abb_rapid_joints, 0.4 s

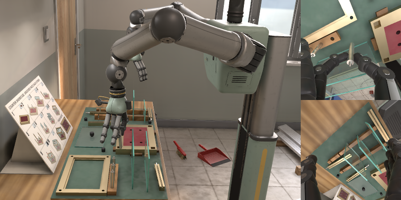R joints 130 64 -130 114 -81 14 -10, 458 -386 221, 0 -1 -100, -82 57 0, 126, tips 0 -75 145, 23 74 147, 0 74 147, -23 74 147. L joints 112 31 -125 104 -66 16 -140, 505 195 141, -7 4 -100, -50 -87 0, 6, tips 0 13 144, 23 -84 143, 0 -11 146, -23 -84 143. Torso joints 793. Base. Camera 478 1323 656, -7 -95 -32, -100 6 5
T_ROB_R: MoveAbsJ [130.4,64.0,-129.7,113.8,-81.2,13.7,-10.1], vmax, fine, tool0;
T_ROB_R: g_MoveTo 126.1;
T_ROB_R: Set_thumb [0.0,-75.3,145.1];
T_ROB_R: Set_index [23.0,73.6,146.7];
T_ROB_R: Set_middle [0.0,73.6,146.7];
T_ROB_R: Set_ring [-23.0,73.6,146.7];
T_ROB_L: MoveAbsJ [112.4,30.7,-125.4,104.3,-66.3,15.9,-140.0], vmax, fine, tool0;
T_ROB_L: g_MoveTo 5.8;
T_ROB_L: Set_thumb [0.0,12.6,144.5];
T_ROB_L: Set_index [23.0,-83.8,143.2];
T_ROB_L: Set_middle [0.0,-10.9,146.3];
T_ROB_L: Set_ring [-23.0,-83.8,143.2];
Set_torso [792.7];
Set_base [0.0,0.0,0.0];

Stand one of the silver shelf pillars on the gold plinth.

T_ROB_R: MoveAbsJ [130.5,64.1,-129.6,113.9,-81.2,13.7,-10.0], vmax, fine, tool0;
T_ROB_L: MoveAbsJ [108.6,16.5,-119.9,98.8,-70.1,22.2,-131.0], vmax, fine, tool0;
T_ROB_L: g_MoveTo 0.0;
T_ROB_L: Set_thumb [0.0,-3.0,137.1];
T_ROB_L: Set_index [23.0,-87.4,140.7];
T_ROB_L: Set_middle [0.0,13.8,133.6];
T_ROB_L: Set_ring [-23.0,-87.4,140.7];
Set_base [0.1,0.0,0.0];
